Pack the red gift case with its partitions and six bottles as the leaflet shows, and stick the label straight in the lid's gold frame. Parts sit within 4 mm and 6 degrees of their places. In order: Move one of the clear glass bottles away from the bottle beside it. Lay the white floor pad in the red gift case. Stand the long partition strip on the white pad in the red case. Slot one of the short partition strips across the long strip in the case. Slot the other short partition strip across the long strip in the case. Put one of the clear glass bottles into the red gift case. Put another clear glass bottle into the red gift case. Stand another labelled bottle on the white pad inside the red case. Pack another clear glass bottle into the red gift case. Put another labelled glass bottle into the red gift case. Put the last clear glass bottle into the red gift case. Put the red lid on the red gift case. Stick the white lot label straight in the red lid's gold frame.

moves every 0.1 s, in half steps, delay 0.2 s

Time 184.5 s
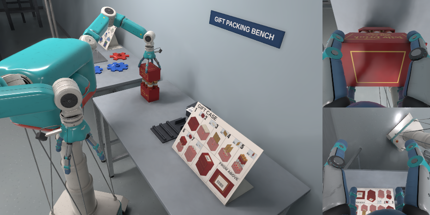C534 R439633379500600500522500598126t500427623i572500623m500572623r428500623e371577353 L486670624500600500597500475126t500575621i577500621m500424621r422500620e419589634

L499532504i496502502m502505502
L499540503i496502502m502505502
L501542502i496502502m502505502
L500536500i495502502m502504502
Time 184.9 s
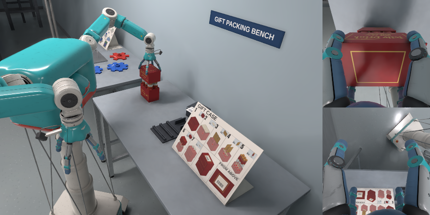C534 R439633379500600500522500598126t500427623i572500623m500572623r428500623e371577353 L486675625500600499597500475126t500575621i576500621m500424621r422500620e421590634

L498520501i495502502m502504502
Li495502502m502505502
L498498501i496502501m502505502
Li496502501m502505502
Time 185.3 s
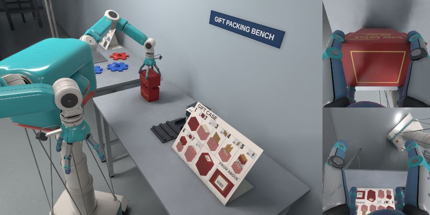C534 R439633379500600500522500598126t500427623i572500623m500572623r428500623e371577353 L486683625500600499597500475126t500575621i576500621m500424621r422500620e423593634

Li496502502m502505502
L498504501498500501500i496502502m502505502
L498510501i496502502m502504502
L498514501i496502502m502504502
L498514501i496502502m502504502
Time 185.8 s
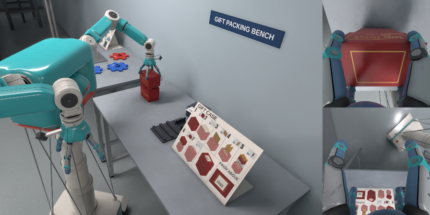C534 R439633379500600500522500598126t500427623i572500623m500572623r428500623e371577353 L486684625499600498597500475126t500575621i576500621m500424621r422500620e424594634

L500512500i496502502m502505502
L500508500i496502502m502505502
L497508499i495502502m502505502
L498508501i495502502m502505502
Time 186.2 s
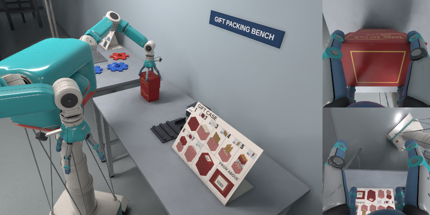C534 R439633379500600500522500598126t500427623i572500623m500572623r428500623e371577353 L486688625499600498597500475126t500575621i577500621m500424621r422500620e425596634

L498508501i495502502m502505502
L498508501i496502502m502505502
Li496502502m502504502
Li496502502m502504502
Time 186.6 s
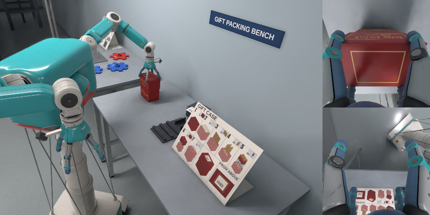C534 R439633379500600500522500598126t500427623i572500623m500572623r428500623e371577353 L486690625499600498597500475126t500575621i576500621m500424621r422500620e425596634

L500498500i495502502m502504502
Li495502502m502505502
Li496502502m502505502
L498502501i496502501m502505502
L498506501i496502502m502505502
L498510501i496502502m502505502
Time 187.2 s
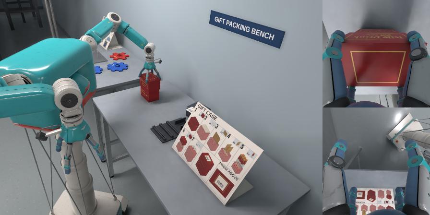C534 R439633379500600500522500598126t500427623i572500623m500572623r428500623e371577353 L486690625499600498597500475126t500575621i577500621m500424621r422500620e426597634

L500510500i496502502m502505502
L500508500i495502502m502504502
L498506501i495502502m502504502
L498506501i496502502m502505502
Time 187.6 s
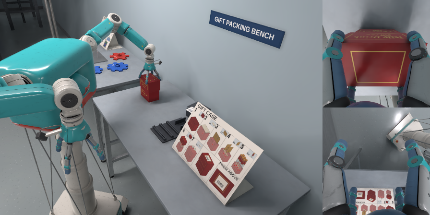C534 R439633379500600500522500598126t500427623i572500623m500572623r428500623e371577353 L486693625499600498597500475126t500575621i577500621m500424621r422500620e426598634

L498504501i496502502m502506503
Li496502502m502506503
Li495502502m502505502
Lt500499501i496502502m502505502
Lt500499500i498501501m501502501r501500500
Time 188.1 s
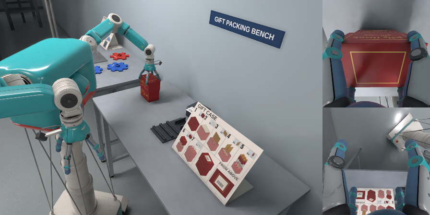C534 R439633379500600500522500598126t500427623i572500623m500572623r428500623e371577353 L486693625499600499597500475126t500576621i577500621m500423621r421500620e427598634

Lt500500499i501500500m500499500r499500500
Lt500502499i502500499m500498499r498500499
Lt500503498i503500498m500497498r497500498
L498502501t500504497i504500497m500497497r496500497
Lt500509494i509500493m500491493r492500493
Li509500493m500491493r494500495
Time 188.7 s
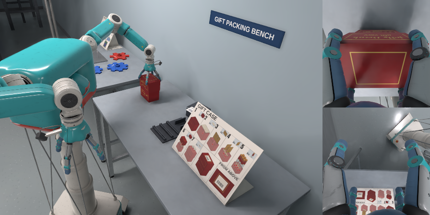C534 R439633379500600500522500598126t500427623i572500623m500572623r428500623e371577353 L486694625499600499597500475126t500578620i580500619m500420619r419500619e427599634

Li505500496m500495496r497500497
Lt500502499i501500499m500499499
Li499500501m500501501r500500501
hold
hold
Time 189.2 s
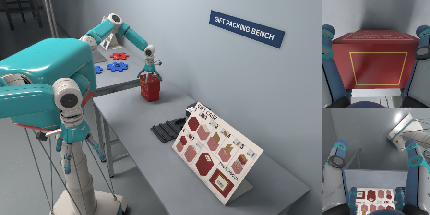C534 R439633379500600500522500598126t500427623i572500623m500572623r428500623e371577353 L486694625499600498597500475126t500587614i587500614m500413614r412500614e427599634

L498482501r501500500
L498466501
L499456498
L499454498
L498458501
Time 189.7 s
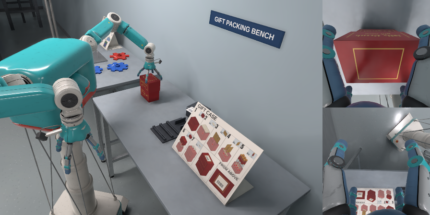C534 R439633379500600500522500598126t500427623i572500623m500572623r428500623e371577353 L486690625499600498597500475126t500587614i587500614m500413614r414500614e426597634

L498466501
L500480500
L500492500
hold
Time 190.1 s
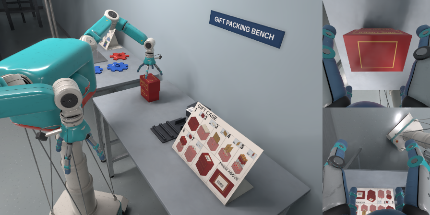C534 R439633379500600500522500598126t500427623i572500623m500572623r428500623e371577353 L486682625499600498597500475126t500587614i587500614m500413614r414500614e423593634

hold
Lt500499501m500501501r499500500
Lt500496503i503500499m500504503r497500499
Lt500491506m500509506r494500497
Lt500488507i505500497m500512507r492500495
Lt500490506i507500495m500510506
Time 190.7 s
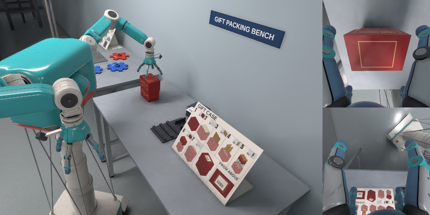C534 R439633379500600500522500598126t500427623i572500623m500572623r428500623e371577353 L486682625499600498597500475126t500584616i589500613m500415616r411500613e423593634

hold
Li503500498
Li501500499
hold
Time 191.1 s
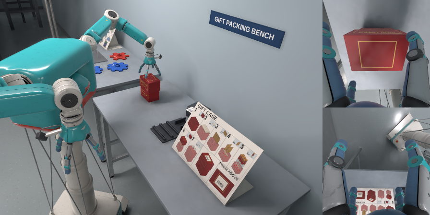C534 R439633379500600500522500598126t500427623i572500623m500572623r428500623e371577353 L486682625499600498597500475126t500573623i596500609m500426622r404500609e423593634

L498488501t500492500m500509501
L499472498499500496500t500488500m500513500
L504456492497500490500t500489500m500512500
L510448486496502487500t500492499m500510499
L521452474494504481500t500494500m500511500
